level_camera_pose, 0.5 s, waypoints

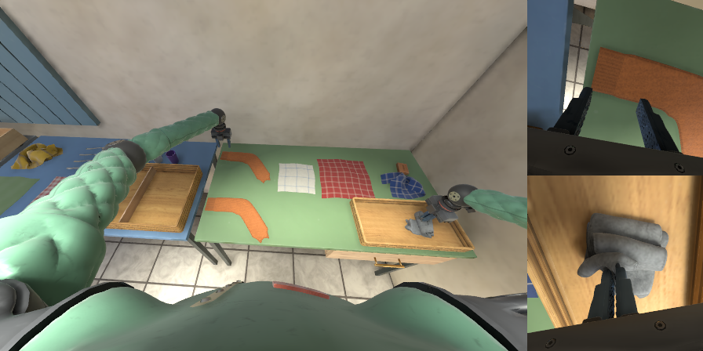R 772 796 352, 0 100 0, 0 0 -100, 5. L -252 766 831, 0 100 0, 100 0 -5, 56. Base. Head 0 52. Camera 1668, 0 79 61, 100 0 0
R693699338500600500500500400005 L437692458500600500600500495056 B500500500 E500500

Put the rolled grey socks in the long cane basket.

R698702337500600500500500400006
